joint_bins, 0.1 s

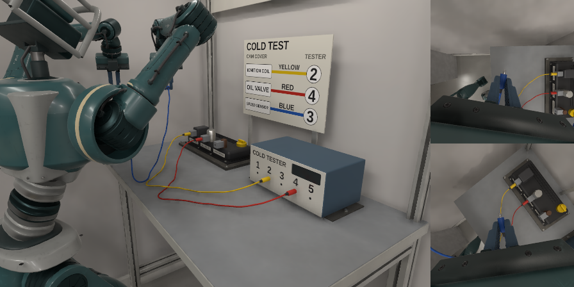R joints 140 19 -115 88 -51 70 19, 481 -24 307, 27 22 -94, 64 -77 1, 12. L joints 140 33 -104 106 -63 103 -64, 391 159 307, 20 25 -95, 75 -66 -2, 12. Torso joints 355. Base. Camera -396 -752 424, 82 49 -29, 51 -86 -1

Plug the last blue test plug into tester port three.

136 140 120 140 127 128 134 0 123 119 130 118 124 124 117 0 128 128 128 128
